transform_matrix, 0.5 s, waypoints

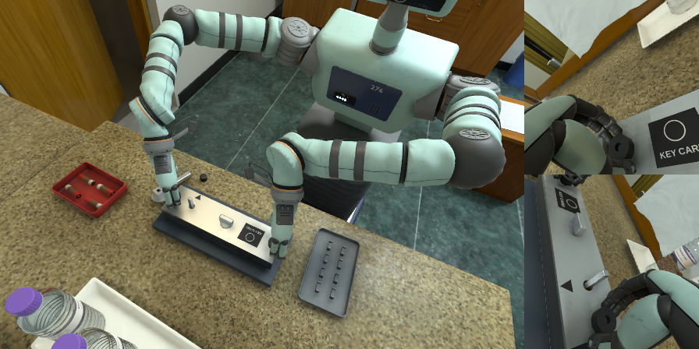R 624 -262 79, 0 -2 -100, 72 70 -2, 28, tips 12 19 104, 20 60 105, 6 60 105. L 596 2 80, 0 0 -100, -83 -55 0, 28, tips 13 -19 104, 20 -60 105, 5 -59 106. Base. Camera 852 72 646, -56 -27 -79, -52 85 8
right matrix: -0.697 0.717 -0.003 0.624 0.717 0.697 -0.020 -0.262 -0.012 -0.017 -1.000 0.079; gripper: 0.028; thumb: 0.012 0.019 0.104; index: 0.020 0.060 0.105; middle: 0.006 0.060 0.105
left matrix: 0.552 -0.834 0.003 0.596 -0.834 -0.552 -0.004 0.002 0.005 0.000 -1.000 0.080; gripper: 0.028; thumb: 0.013 -0.019 0.104; index: 0.020 -0.060 0.105; middle: 0.005 -0.059 0.106
base: 0.000 0.000 0.000

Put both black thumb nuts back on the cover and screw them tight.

right matrix: -0.898 0.440 0.005 0.625 0.440 0.898 0.003 -0.260 -0.003 0.005 -1.000 0.081; gripper: 0.008; thumb: 0.014 0.027 0.103; index: 0.020 0.056 0.104; middle: 0.006 0.056 0.104
left matrix: 0.798 -0.603 0.003 0.596 -0.603 -0.798 -0.002 0.002 0.004 -0.001 -1.000 0.082; gripper: 0.008; thumb: 0.013 -0.029 0.102; index: 0.020 -0.053 0.104; middle: 0.005 -0.052 0.103
